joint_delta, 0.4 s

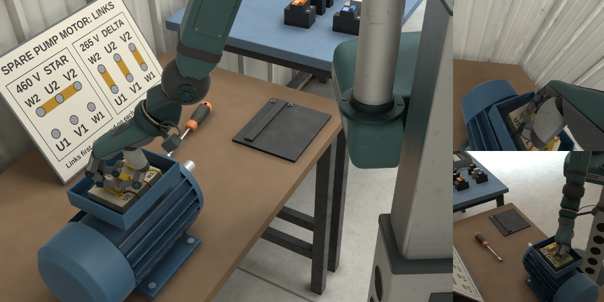R joints -95 45 112 -20 12, -15 575 206, -14 11 -98, 8 99 10, 3, tips 19 34 106, 18 59 108, 6 45 72. Torso joints 774. Base. Camera -720 336 868, 77 5 -64, 1 -100 -6

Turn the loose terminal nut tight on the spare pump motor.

R500499500500500499t489501500i509498500m500500499
